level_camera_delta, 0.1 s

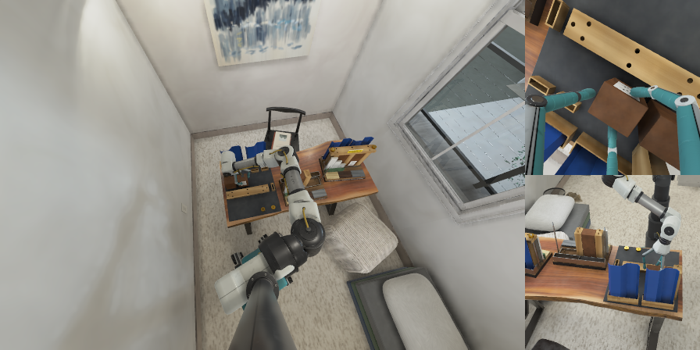R -142 1156 556, 21 98 4, -96 21 -18, 65, tips 0 -38 200, 34 19 200, -34 19 200. Base. Camera 2011, 0 89 45, 100 0 0

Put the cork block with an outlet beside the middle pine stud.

R500500500500500500486t500507498i490495498m510495498 B500500500
